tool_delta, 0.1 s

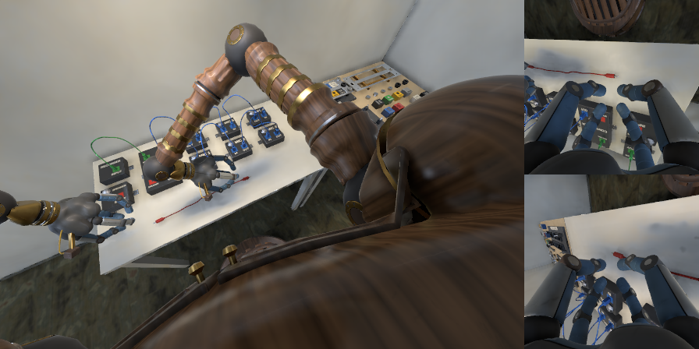R -131 663 353, 66 69 29, -74 51 44, 36, tips 0 -28 178, 28 0 179, 0 27 179, -27 0 179. L -478 610 151, 30 94 16, -24 24 -94, 36, tips 0 28 179, 27 0 179, 0 -28 179, -27 0 179. Base. Camera 755, 0 88 47, 100 0 0

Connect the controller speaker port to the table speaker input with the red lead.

R500500503500500500499t500500500i500500500m500500500r500500500 L500500500500500500501t500501501i500500500m500500500r500500500 B500500500
